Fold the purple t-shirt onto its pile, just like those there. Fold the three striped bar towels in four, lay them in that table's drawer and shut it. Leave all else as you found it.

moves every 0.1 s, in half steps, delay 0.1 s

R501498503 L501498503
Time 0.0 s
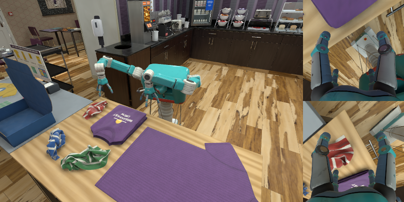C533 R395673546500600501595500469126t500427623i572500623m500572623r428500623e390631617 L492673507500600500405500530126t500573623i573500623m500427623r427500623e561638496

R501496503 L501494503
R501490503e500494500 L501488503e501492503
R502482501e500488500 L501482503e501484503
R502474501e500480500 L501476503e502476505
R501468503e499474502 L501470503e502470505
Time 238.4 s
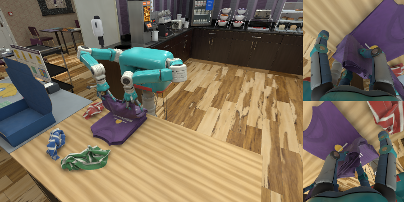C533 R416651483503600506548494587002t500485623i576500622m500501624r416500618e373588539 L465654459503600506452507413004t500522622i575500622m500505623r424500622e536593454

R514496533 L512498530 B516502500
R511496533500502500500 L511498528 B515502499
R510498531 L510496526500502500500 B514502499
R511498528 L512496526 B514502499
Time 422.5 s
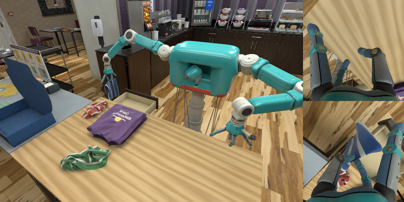C533 R397669589491599506585511449000t500496622i595500610m500509623r405500610e458571584 L598660389500600500467500405033t500523623i591500613m500477623r404500608e669598400

R542524478502500504500
R546520476
R548520476502500504500
R546522476504500504500
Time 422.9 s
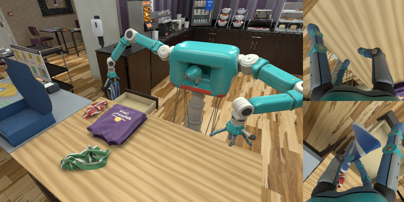C533 R406675584489599507585513449000t500496622i595500610m500509623r405500610e460568586 L598660389500600500467500405033t500523623i591500613m500477623r404500608e669598400

R542524478504500506500
R542526480504500506500
R542526480504502506500
R540528478504502506500
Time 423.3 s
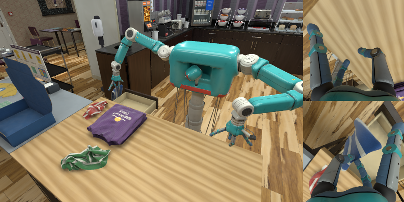C533 R415681580484598510584519450000t500496622i595500610m500509623r405500610e460567586 L598660389500600500467500405033t500523623i591500613m500477623r404500608e669598400

R540528478504500506500
R540530480504500508500
R538530480504500508500
R536532480504500508500
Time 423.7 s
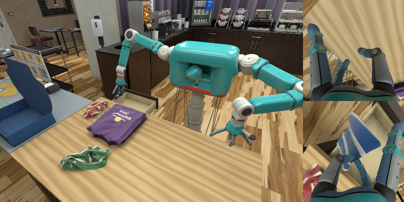C533 R424688575480597513583524450000t500496622i595500610m500509623r405500610e458570585 L598660389500600500467500405033t500523623i591500613m500477623r404500608e669598400

R536532482504500510500
R536534482504500510500
R536534480504502510500
R536534480506502510500
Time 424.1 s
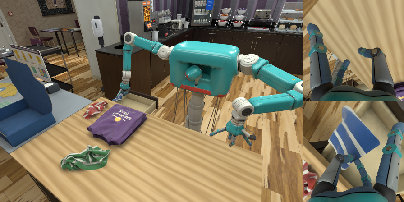C533 R432696570473595516582531451000t500495622i595500610m500509623r405500610e455577583 L598660389500600500467500405033t500523623i591500613m500477623r404500608e669598400

R534534480506500508500e482546478
R534536482506500510500e482546478
R534536480506500510500e484552478
R536538484506500510500e488560482
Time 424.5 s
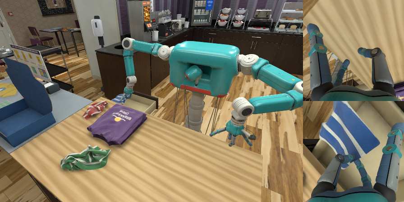C533 R439704566467592521579539453000t500495622i595500610m500509623r405500610e452588578 L598660389500600500467500405033t500523623i591500613m500477623r404500608e669598400

R534538484506500512500e494564488
R534538484506500512500e498570488
R534538484506500512500e502572490
R532538482506500512500e508576492
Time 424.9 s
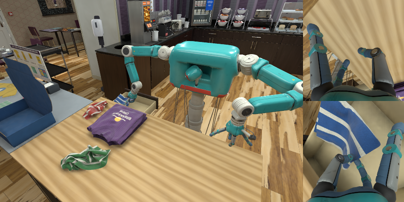C533 R446712562459588525575548455000t500495622i595500610m500509623r405500610e451602576 L598660389500600500467500405033t500523623i591500613m500477623r404500608e669598400

R534538484508502512500e512576494
R534538484508500512500e516576490
R536538484506500510500e512570474
R532534482506500510500
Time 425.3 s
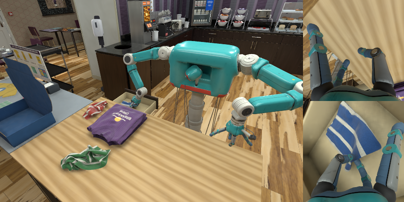C533 R453721559451582529571557458000t500495622i595500610m500509623r405500610e454618573 L598660389500600500467500405033t500523623i591500613m500477623r404500608e669598400

R526528482506500508500
R522522488504502506500
R516514492504502504500
R508506496
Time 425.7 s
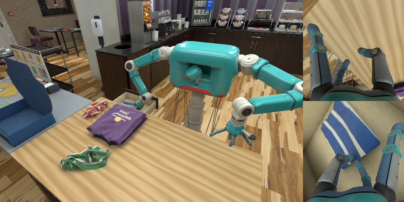C533 R458727555447578533567562460000t500495622i595500610m500509623r405500610e456628568 L598660389500600500467500405033t500523623i591500613m500477623r404500608e669598400

hold
hold
hold
hold
R502496500498500498500t500486501m500508500r498500498
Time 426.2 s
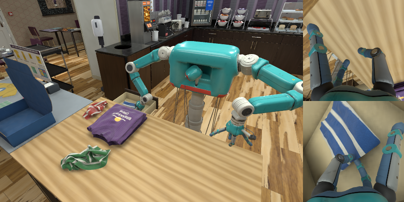C533 R459728555447578534567563460000t500495622i595500610m500509623r405500610e456628568 L598660389500600500467500405033t500523623i591500613m500477623r404500608e669598400

R502496500496500496500t500480501m500514500
R504494500494498494500t500481500m500515500
R504494500494498492500t500494500m500507501
R504494500494500490500t500501500
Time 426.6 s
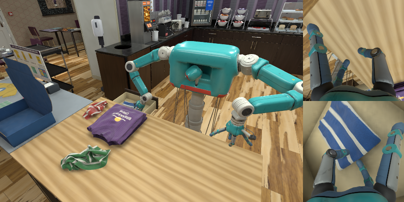C533 R460727555450581530570558458031t500476623i595500610m500521622r405500610e456626569 L598660389500600500467500405033t500523623i591500613m500477623r404500608e669598400

R504494500494500490500t500503501m500499501
R506494500494498492500t500502500
R504494500494498494500m500499500
R504496500496500494500
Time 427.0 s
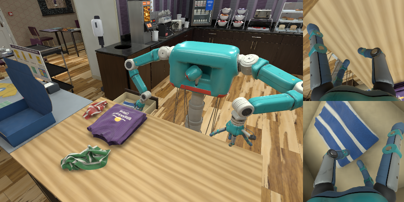C533 R460726554455585526573552457027t500480623i595500610m500520623r405500610e455622571 L598660389500600500467500405033t500523623i591500613m500477623r404500608e669598400

hold
R500496502498500498500
R500496502
hold
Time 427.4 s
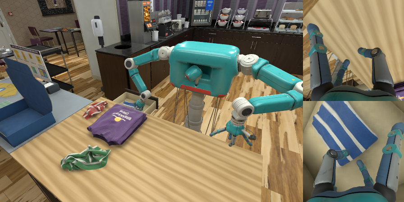C533 R461726554457587525575550456027t500480623i595500610m500520623r405500610e455621572 L598660389500600500467500405033t500523623i591500613m500477623r404500608e669598400

hold
R500498500
hold
R504498498498500496500
R510498496492500490500
R516496494488500482500
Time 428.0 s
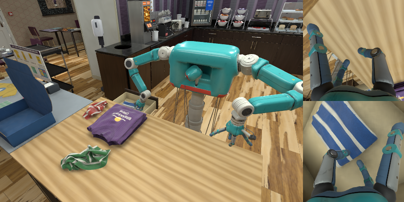C533 R462726554459588524576548455027t500480623i595500610m500520623r405500610e454620573 L598660389500600500467500405033t500523623i591500613m500477623r404500608e669598400

R520496492486500476500e502476526
R524496488484500472500e504476532
R528498486482500470500e504478528
R524494486484500474500e504478526
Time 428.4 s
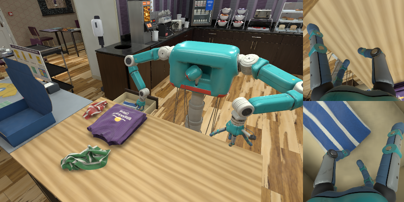C533 R467726551476596514582528451027t500480623i595500610m500520623r405500610e455615578 L598660389500600500467500405033t500523623i591500613m500477623r404500608e669598400

R514488492486500478500e504476524
R504472500490500484500e502466522
R498448504494500490500e502448530
R494434504496498494500e502438528
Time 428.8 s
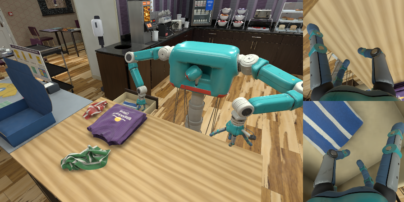C533 R469722550490599505585511449027t500480623i595500610m500520623r405500610e456607584 L598660389500600500467500405033t500523623i591500613m500477623r404500608e669598400

R492434506498498494500e502438520
R488440508498496496500
R484444512498496498500
R480446518498496496500
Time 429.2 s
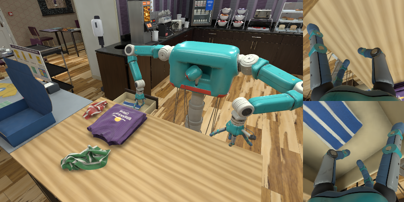C533 R467709551494600503587507450027t500480623i595500610m500520623r405500610e456593586 L598660389500600500467500405033t500523623i591500613m500477623r404500608e669598400

R474448522498494496500
R470450526498494498500
R466452528498494498500
R462454530498494496500
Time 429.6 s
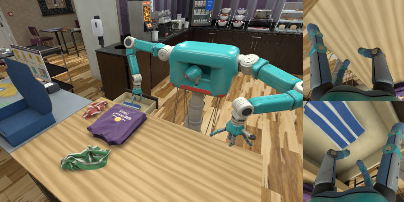C533 R462698556496600501588504454027t500480623i595500610m500520623r405500610e457577585 L598660389500600500467500405033t500523623i591500613m500477623r404500608e669598400

R460458534500494496500
R458460534500494498500
R460464530498494498500
R460468528498494496500
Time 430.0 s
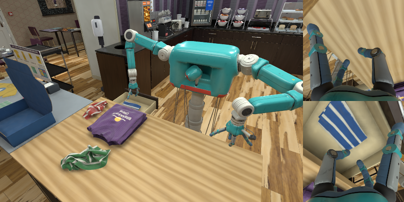C533 R453689563498600500590502457027t500480623i595500610m500520623r405500610e460565583 L598660389500600500467500405033t500523623i591500613m500477623r404500608e669598400

R458470526500494498500
R456472524500492500500
R456474522500492500500
R454476520500492498500
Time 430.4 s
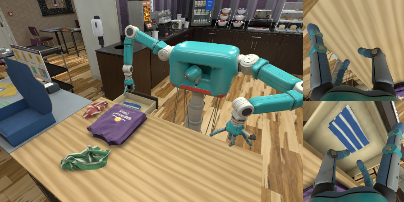C533 R443683568499600500592501462027t500480623i595500610m500520623r405500610e461560581 L598660389500600500467500405033t500523623i591500613m500477623r404500608e669598400

R452478520498492498500
R450478520498492500500
R448480520500490500500
R448482522500490500500
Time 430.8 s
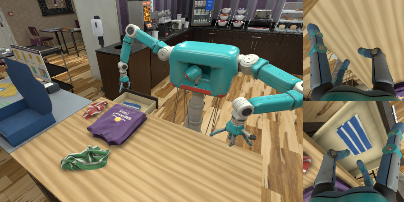C533 R433679573499600499594500467027t500480623i595500610m500520623r405500610e462560583 L598660389500600500467500405033t500523623i591500613m500477623r404500608e669598400

R446484520500492500500
R446486518500492500500
R450490518500492500500
R458492514500494500500
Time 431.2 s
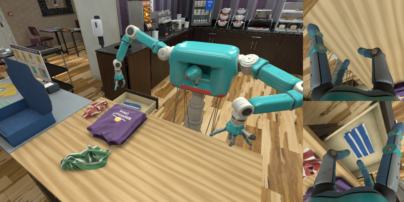C533 R421676577500600499596500473027t500480623i595500610m500520623r405500610e461563584 L598660389500600500467500405033t500523623i591500613m500477623r404500608e669598400

R466494510
R478496506500498502500
hold
hold
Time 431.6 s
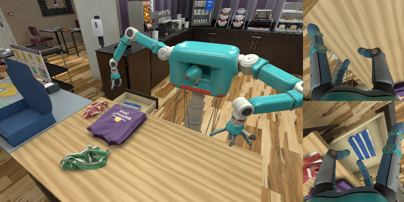C533 R414675579499600499597501476027t500480623i595500610m500520623r405500610e460566584 L598660389500600500467500405033t500523623i591500613m500477623r404500608e669598400

hold
R492498490500506500500t500501500i501500499m500497499
R482498476498512502500t500507497i499500500m500488495r500500499
R476500464496518504500t500501500i501500499m500497499r498500499
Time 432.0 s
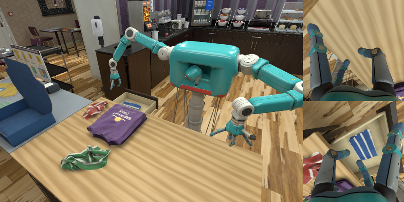C533 R412675576498600499596501472021t500482622i594500610m500517622r406500610e460567584 L598660389500600500467500405033t500523623i591500613m500477623r404500608e669598400

R472500458494524506500t500507497i500500499m500489495r500500499
R468500456494526506500t500499502i503500497m500504503r497500498
R468502456494524506500t500502499i503500498m500497499r499500499
R468504458494524506500t500497502i502500498m500506503r498500499
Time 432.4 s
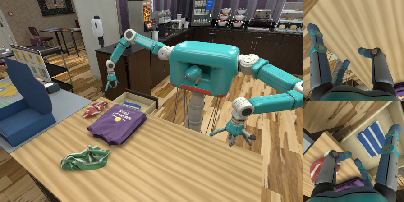C533 R406676566494600495589504455015t500485622i593500612m500513622r405500609e458571583 L598660389500600500467500405033t500523623i591500613m500477623r404500608e669598400

R470504460494524506500i503500497
R470506462494526506500
R468508462492526504500i502500498
R466512462490526504500
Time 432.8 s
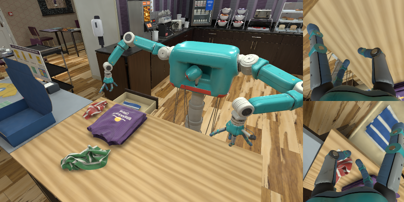C533 R398678558489599492579504439020t500483623i596500609m500517623r404500609e455577582 L598660389500600500467500405033t500523623i591500613m500477623r404500608e669598400

R466518464490526506500
R466522464490526506500
R466528466490526504500
R468532472490526504500
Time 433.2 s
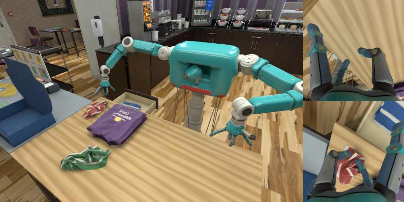C533 R391683549483598488565502424021t500483623i596500608m500517623r404500609e452586578 L598660389500600500467500405033t500523623i591500613m500477623r404500608e669598400

R474536478492524506500
R482536484494516504500
R488534492498508502500
R492530496
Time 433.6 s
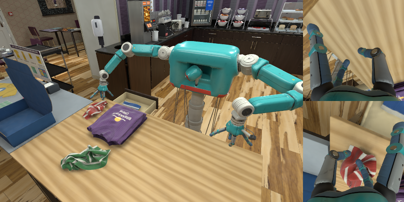C533 R386691546479597486555500416021t500483623i596500608m500517623r404500609e450595575 L598660389500600500467500405033t500523623i591500613m500477623r404500608e669598400

R496522498
R500512500
hold
hold
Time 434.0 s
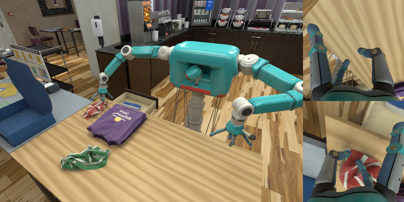C533 R385695545479597486555500416021t500483623i596500608m500517623r404500609e450599573 L598660389500600500467500405033t500523623i591500613m500477623r404500608e669598400

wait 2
R500500500
R500502500
R500502500
R500502500
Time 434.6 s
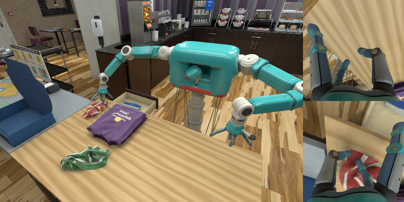C533 R385696545479597486555500416021t500483623i596500608m500517623r404500609e450599573 L598660389500600500467500405033t500523623i591500613m500477623r404500608e669598400

R500502500
R498502500
R498502500
R500502500
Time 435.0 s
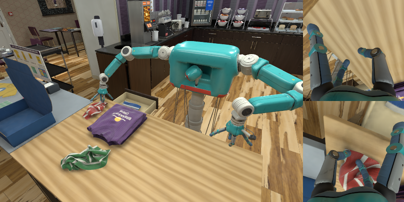C533 R385697545479597486555500416021t500483623i596500608m500517623r404500609e450600573 L598660389500600500467500405033t500523623i591500613m500477623r404500608e669598400

R500502500
R500502502
R500502500
hold
hold
